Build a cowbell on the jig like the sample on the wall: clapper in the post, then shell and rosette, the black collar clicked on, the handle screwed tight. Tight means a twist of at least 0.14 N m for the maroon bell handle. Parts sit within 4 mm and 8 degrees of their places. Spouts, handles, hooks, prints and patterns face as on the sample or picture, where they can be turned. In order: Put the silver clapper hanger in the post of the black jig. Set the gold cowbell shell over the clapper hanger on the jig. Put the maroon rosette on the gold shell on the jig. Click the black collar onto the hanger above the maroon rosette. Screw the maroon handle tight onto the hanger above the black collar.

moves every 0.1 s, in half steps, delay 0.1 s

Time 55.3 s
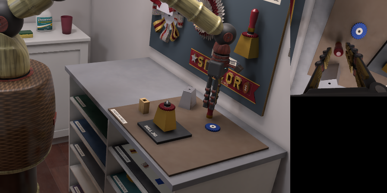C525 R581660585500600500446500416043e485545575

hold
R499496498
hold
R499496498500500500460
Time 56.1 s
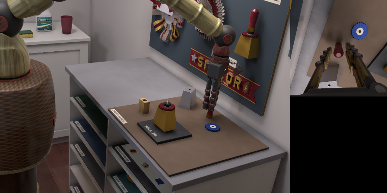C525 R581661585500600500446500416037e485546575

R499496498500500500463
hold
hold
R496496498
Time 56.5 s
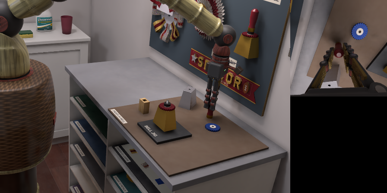C525 R581661585499600500446499416026e486546575

hold
R496492498
R495478496502498499500
R490460492502496499500
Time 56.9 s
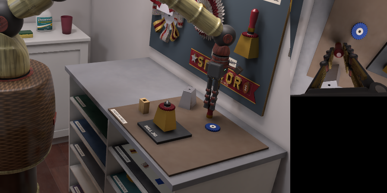C525 R580659585500600500446500416025e485545574

R473440479500494500500
R454430468500490500500
R437428457500490500500
R429434450500490500500
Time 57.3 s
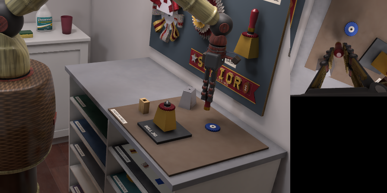C525 R572646579501600500452501413025e476529571

R427442447499488503500
R426446445499488503500
R423452444499488503500
R422452443499488503500
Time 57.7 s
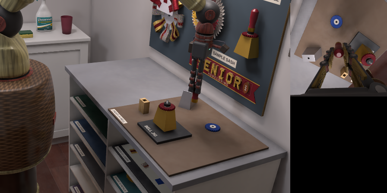C525 R556635568501600500459501409025e463514565

R419456442499488503500
R420458444499488503500
R428466448499490503500
R439472455498492501500
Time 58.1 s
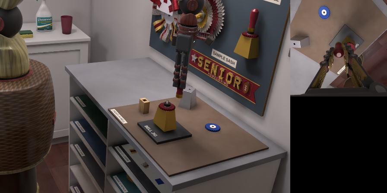C525 R539627556501600500467501406025e449502560

R455484466498494501500
R470494479
R486498490501498502500
R495498496
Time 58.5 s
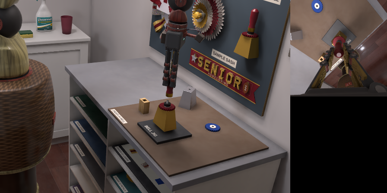C525 R533625551500600500470500405025e444499558

hold
hold
R494506499
R494516499
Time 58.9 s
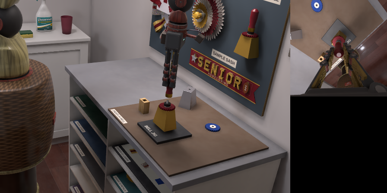C525 R532626551500600500470500404025e444499558

R496516498
R499510498
R497506499
R497506499
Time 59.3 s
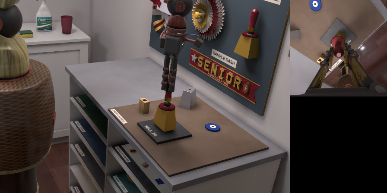C525 R532629551500600500470500405025e445501558

R498506501
R497506499
R499502498
hold
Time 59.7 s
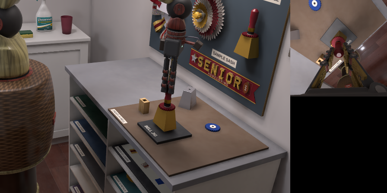C525 R532631551500600500470500405025e446501558

R497498499
Re515500502
hold
hold
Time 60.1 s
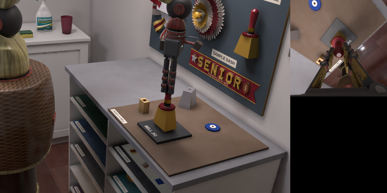C525 R532631551500600500470500405025e446501558

R497498499500544500500
R497498499500588500500
R497498499500604500500
R499498498498604501500
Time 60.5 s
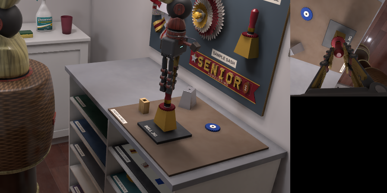C525 R532631551500600501427501432025e446501558

R499498498498604501500
R496498498498604501500
R496498498499604498500
R496498498498606501500
